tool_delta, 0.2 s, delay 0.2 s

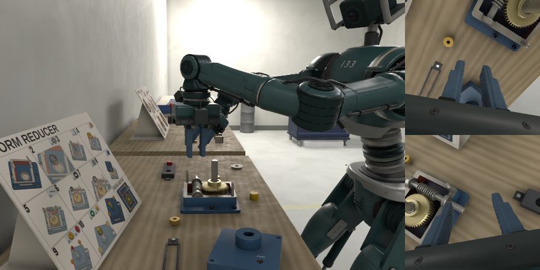R -21 253 1108, -53 71 -45, -65 -1 76, 53. L -15 212 844, 0 100 1, 95 0 31, 23. Base. Camera 392, 0 20 98, 100 -1 0

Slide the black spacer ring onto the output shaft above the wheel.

R500500500 L500500500500500500500 B547442635
